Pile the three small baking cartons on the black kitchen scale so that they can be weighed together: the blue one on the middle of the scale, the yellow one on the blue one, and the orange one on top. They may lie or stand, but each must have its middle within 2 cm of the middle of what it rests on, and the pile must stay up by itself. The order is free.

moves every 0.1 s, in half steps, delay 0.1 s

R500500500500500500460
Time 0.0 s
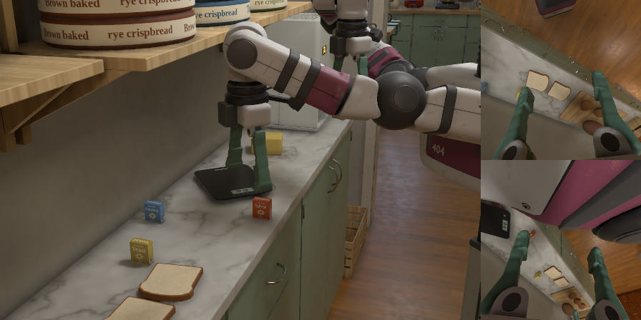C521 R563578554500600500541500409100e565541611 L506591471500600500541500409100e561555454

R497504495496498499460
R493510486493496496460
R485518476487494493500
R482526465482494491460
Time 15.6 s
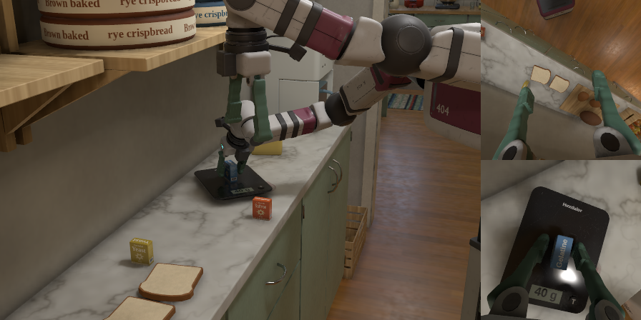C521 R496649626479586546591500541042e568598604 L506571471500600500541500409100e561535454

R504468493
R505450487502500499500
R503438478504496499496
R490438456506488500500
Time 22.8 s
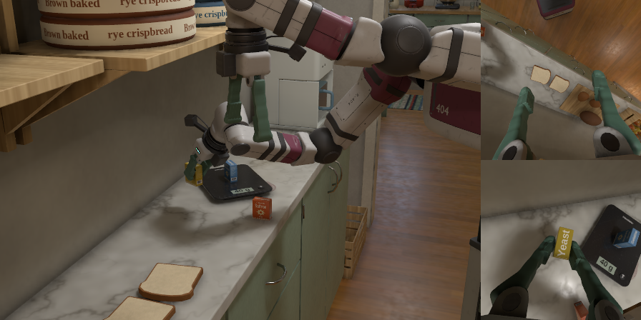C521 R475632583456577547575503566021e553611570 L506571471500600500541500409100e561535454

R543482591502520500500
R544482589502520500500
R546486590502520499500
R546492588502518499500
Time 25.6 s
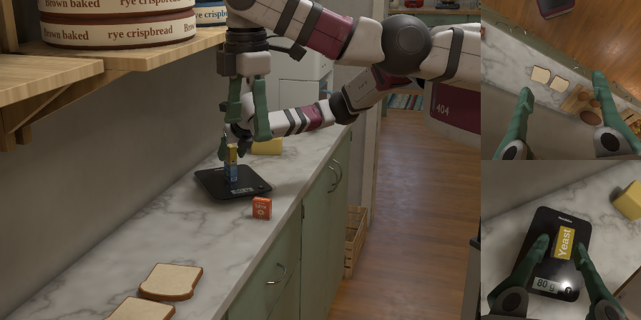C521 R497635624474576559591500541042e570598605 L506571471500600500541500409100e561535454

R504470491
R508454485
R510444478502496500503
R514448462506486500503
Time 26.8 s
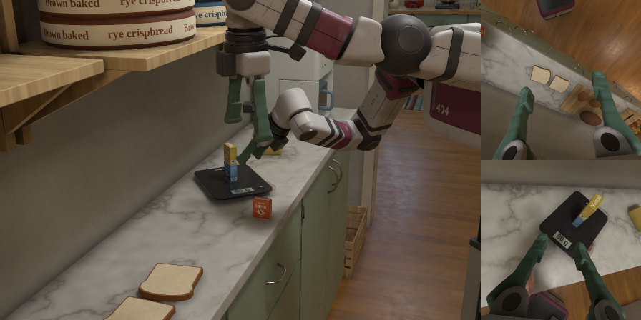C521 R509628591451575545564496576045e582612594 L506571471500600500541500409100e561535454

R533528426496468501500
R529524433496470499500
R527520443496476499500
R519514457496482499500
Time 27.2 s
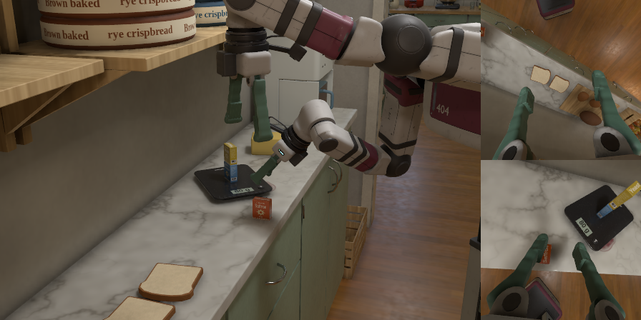C521 R516633575442576530545499589045e596623575 L506571471500600500541500409100e561535454

R514510470498488500500
R509508482498492500500
R505504489
R501502496500498500500
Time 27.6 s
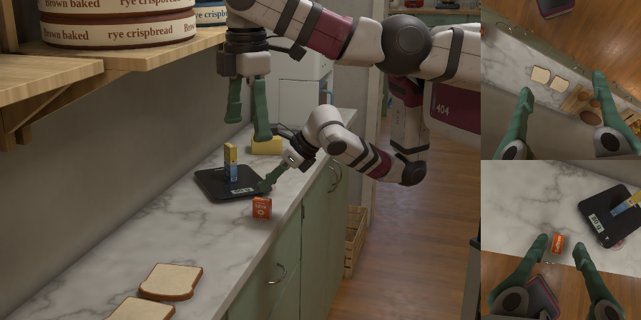C521 R519635569440576524538500593045e602625565 L506571471500600500541500409100e561535454

hold
R500500500
hold
R500502500
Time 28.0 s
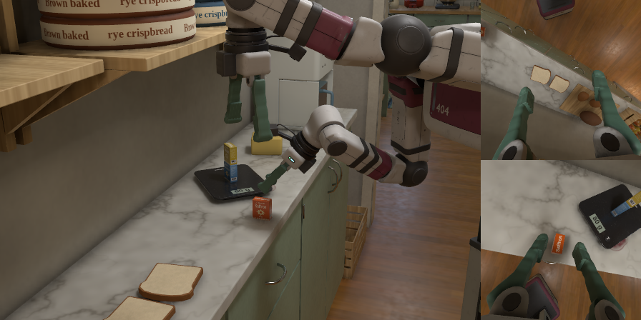C521 R519635569440576524537500593045e603625564 L506571471500600500541500409100e561535454

R498514501
R493530504
R488544507
R484554506
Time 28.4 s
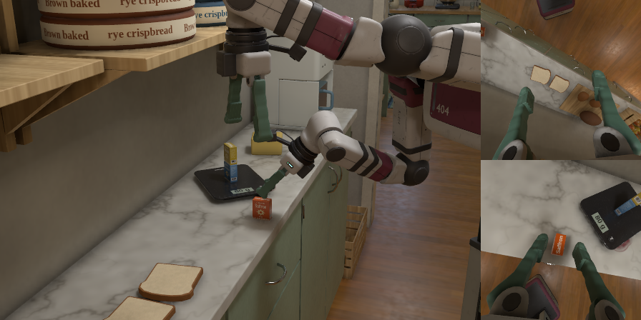C521 R518640569440576524537500593045e604624565 L506571471500600500541500409100e561535454

R484552506500498500500
R486542507500498500486
R491528504
R496518501
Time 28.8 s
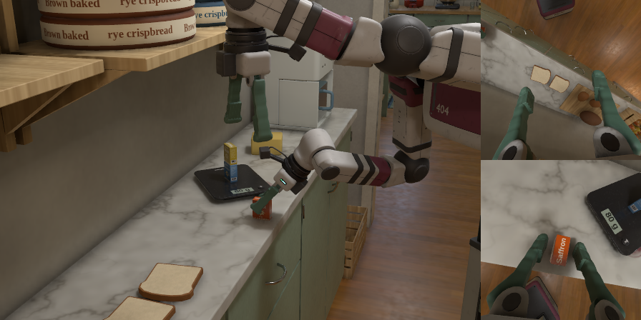C521 R514651571440576524536500593045e605624568 L506571471500600500541500409100e561535454

hold
R500502500
hold
R500500500500500500487
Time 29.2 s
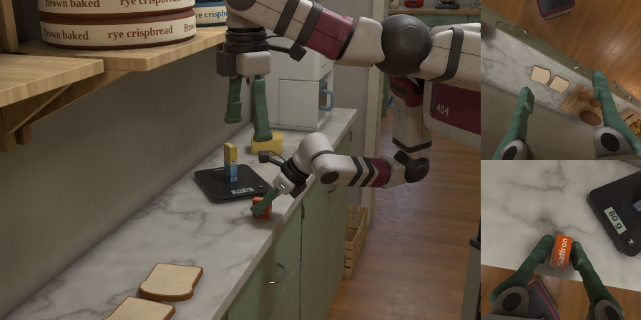C521 R514652571440576524536500593031e605624568 L506571471500600500541500409100e561535454

hold
hold
hold
R500492500
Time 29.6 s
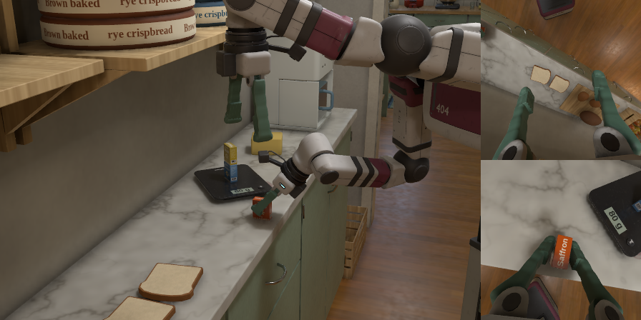C521 R514652571440576524536500593021e605624568 L506571471500600500541500409100e561535454

R500478500500500500497
R500466500
R500456500
R502458500
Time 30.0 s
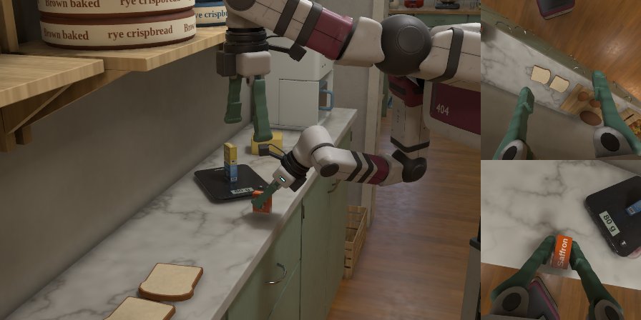C521 R514647571440576524536500593021e604624569 L506571471500600500541500409100e561535454

R502470500
R500482500
hold
hold
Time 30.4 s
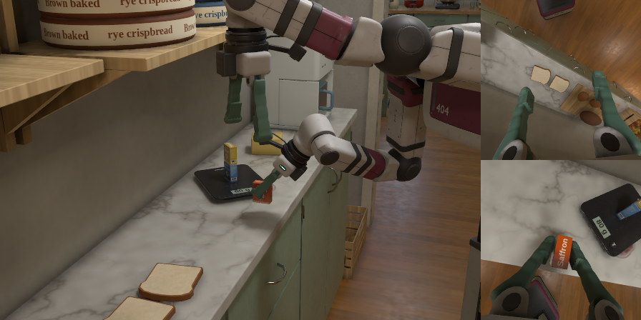C521 R514641571440576524536500593021e601624570 L506571471500600500541500409100e561535454

hold
R495492511500504500500
R489484526500510500500
R482476541500516500500
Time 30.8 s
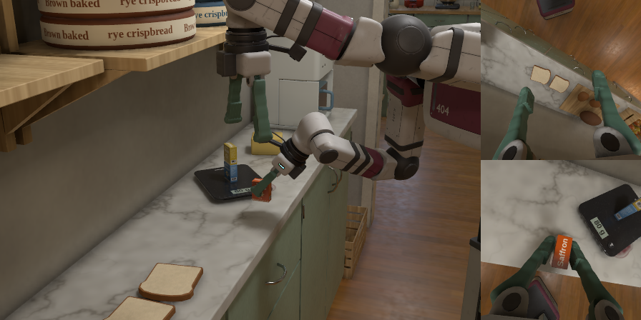C521 R513640573440576525539500592021e600623572 L506571470500600500541500409100e561535454

R476470554500522500500
R473460565502526500500
R469452575502530500500
R468450577502534500500
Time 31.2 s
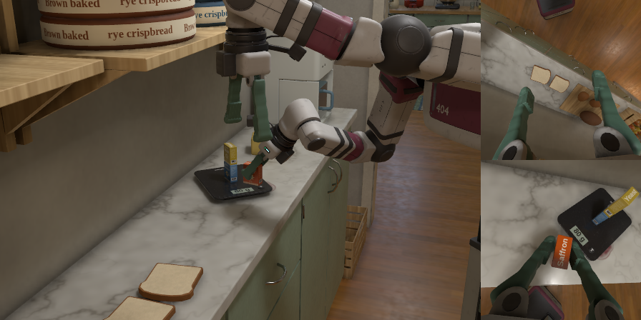C521 R508632586446576535554500584021e589617587 L506571471500600500541500409100e561535454

R470450577504534501500
R471448575504534501500
R473448574504534501500
R473450574502534500500
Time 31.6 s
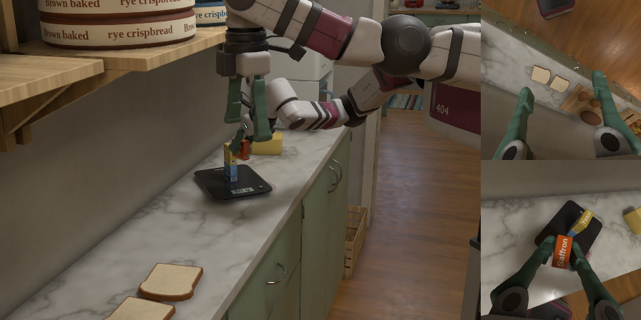C521 R501621603457575550574498567021e576600606 L506571471500600500541500409100e561535454

R475456574500532500500
R482474572500528502500
R488492563498524501500
R494504548496516501500
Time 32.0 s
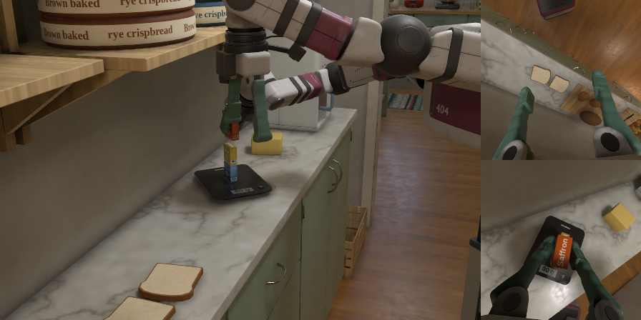C521 R496614619470575559588498548021e568580615 L506571471500600500541500409100e561535454

R496508532498510501500
R499506520498506500500
R500504510
hold
